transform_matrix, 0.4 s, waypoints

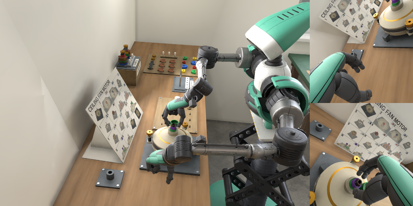R 463 185 157, 0 0 -100, 98 -20 0, 30, tips 16 24 124, 24 69 125, 6 69 125, -10 41 64, -22 40 58. L 488 495 151, -1 1 -100, -70 72 1, 52, tips 15 -13 124, 23 -80 125, 6 -80 125, -10 -40 66, -21 -39 59. Base. Camera 455 1283 926, 7 -85 -52, -99 -10 3
right matrix: 0.197 0.980 -0.002 0.463 0.980 -0.197 0.004 0.185 0.003 -0.003 -1.000 0.157; gripper: 0.030; thumb: 0.016 0.024 0.124; index: 0.024 0.069 0.125; middle: 0.006 0.069 0.125; ring: -0.010 0.041 0.064; little: -0.022 0.040 0.058
left matrix: -0.716 -0.698 -0.009 0.488 -0.698 0.716 0.008 0.495 0.001 0.012 -1.000 0.151; gripper: 0.052; thumb: 0.015 -0.013 0.124; index: 0.023 -0.080 0.125; middle: 0.006 -0.080 0.125; ring: -0.010 -0.040 0.066; little: -0.021 -0.039 0.059
base: 0.000 0.000 0.000

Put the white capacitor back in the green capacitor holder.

right matrix: 0.196 0.981 -0.002 0.463 0.980 -0.196 0.004 0.185 0.004 -0.003 -1.000 0.173; gripper: 0.029; thumb: 0.015 0.024 0.124; ring: -0.010 0.041 0.065; little: -0.021 0.039 0.060
left matrix: -0.717 -0.697 -0.008 0.488 -0.697 0.717 0.012 0.496 -0.003 0.015 -1.000 0.151; thumb: 0.015 -0.014 0.124; middle: 0.006 -0.081 0.125; little: -0.021 -0.039 0.060
base: 0.000 0.001 0.000
